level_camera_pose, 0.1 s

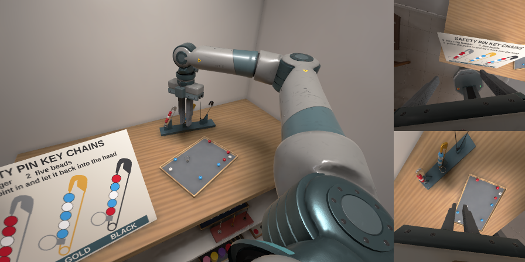R -45 428 631, -3 100 -4, 85 1 -52, 20. L -404 231 151, 0 100 0, 67 0 74, 128. Base. Head -48 37. Camera 1402, 0 60 80, 100 0 0
R489607408497600496585501448020 L399558288500600500567500574128 B500500500 E500500

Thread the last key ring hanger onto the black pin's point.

R490615395497600492595500469020
